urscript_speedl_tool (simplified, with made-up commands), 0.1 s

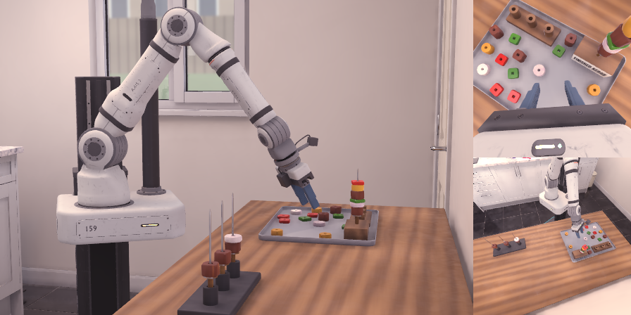R 197 349 1823, 45 87 19, 40 0 -92, 50. Base. Camera 432, 0 12 99, 100 0 0

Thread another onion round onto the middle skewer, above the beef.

speedl(in_tool([0.086, -0.086, 0.097, 0.06, 0.00, -0.21]), a=5)
rq_move(139)
set_base([0.000, 0.000, 0.00])
